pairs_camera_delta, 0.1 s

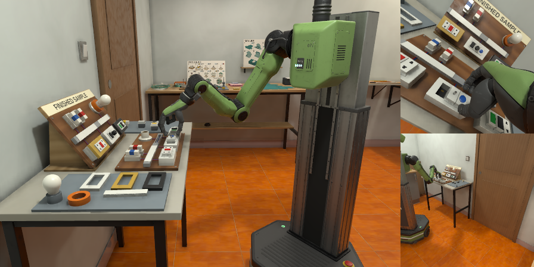R -116 -5 1188, -1 96 28, -100 -1 -1, 34, tips 16 23 124, 23 72 126, 7 72 125, -11 43 56. Base. Camera 1200, -1 -96 -28

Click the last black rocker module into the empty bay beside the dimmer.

position x=-7 y=-36 z=+4 rotation rx=+1.7 ry=+2.2 rz=+1.3 grip=+9 thumb thumb_x=-1 thumb_y=-6 thumb_z=+0 index index_x=+0 index_y=+3 index_z=+0 middle middle_x=+0 middle_y=+4 middle_z=+0 ring ring_x=+1 ring_y=-3 ring_z=+6 | base forward=+0 left=+0 turn_left=+0.0
